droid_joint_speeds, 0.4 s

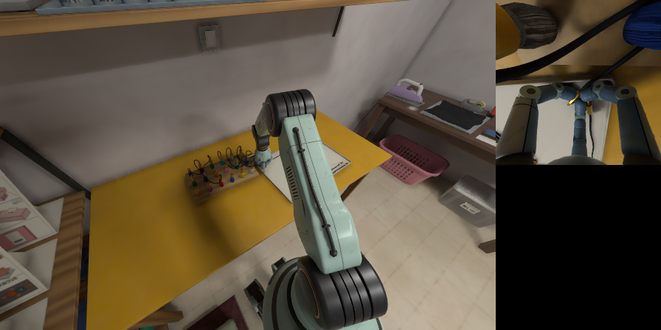R joints 23 48 85 -5 41 17, 491 -246 3, -6 -9 -99, 81 -59 0, 6, tips 0 -12 132, 9 7 131, -6 7 131. Torso joints 266. Base. Head -34 49. Camera 38 167 713, 55 -37 -75, -56 -83 0

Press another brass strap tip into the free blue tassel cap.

[0.01, -0.16, 0.07, 0.03, 0.05, 0.00, 1.00, 0.000, 0.003, -0.003, -0.006, -0.002, -0.005, 0.005, -0.003, -0.006, 0.000, 0.000, 0.000, 0.000, 0.00, 0.00]
